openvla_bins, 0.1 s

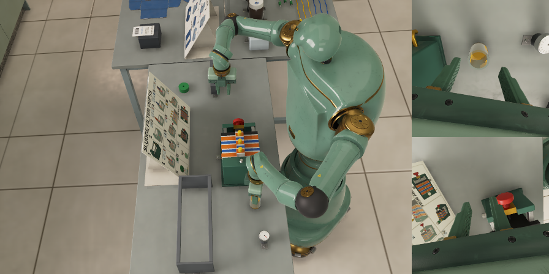R 75 -193 1786, 8 58 81, 99 3 -12, 32. L 195 216 1631, 7 58 81, -23 80 -55, 66. Base. Camera 1584, -7 -58 -81

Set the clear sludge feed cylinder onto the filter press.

123 113 139 127 118 113 73 128 128 129 128 127 127 152 128 128 128
